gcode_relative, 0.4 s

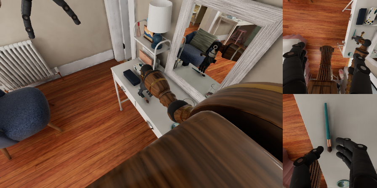R 610 -402 59, 0 -1 -100, -9 -100 1, 34, tips 0 -27 145, 23 25 146, 0 25 147, -23 25 146. L 666 -44 620, 0 0 -100, 0 -100 0, 126, tips 0 76 145, 23 -74 147, 0 -74 147, -23 -74 147. Camera 115 -42 818, 53 -34 -78, -54 -84 0

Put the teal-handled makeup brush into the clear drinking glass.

T1 G91 G1 X-1.2 Y1.3 Z-9.5
